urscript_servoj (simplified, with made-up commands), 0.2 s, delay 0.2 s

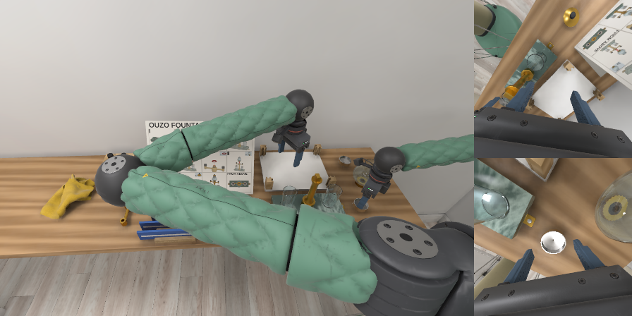R joints 81 30 -102 127 -106 82 -134, 512 15 62, -1 0 -100, 80 -60 0, 78. L joints 72 74 -69 136 89 -93 6, 539 335 235, 3 -4 -100, 81 58 0, 72. Torso joints 685. Base. Camera -90 486 816, 72 3 -69, 7 -100 2
right: servoj([1.4162, 0.5216, -1.7735, 2.2241, -1.8520, 1.4344, -2.3314])
right: rq_move(74)
left: servoj([1.2591, 1.2963, -1.1956, 2.3682, 1.5532, -1.6291, 0.1033])
left: rq_move(88)
set_torso([0.685])
set_base([0.000, 0.000, 0.0000])

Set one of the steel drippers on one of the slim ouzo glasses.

right: servoj([1.4162, 0.5234, -1.7723, 2.2230, -1.8513, 1.4326, -2.3339])
left: servoj([1.2151, 1.5115, -1.2092, 2.3147, 1.5628, -1.4975, -0.0831])
set_torso([0.684])
set_base([0.000, 0.000, 0.0008])
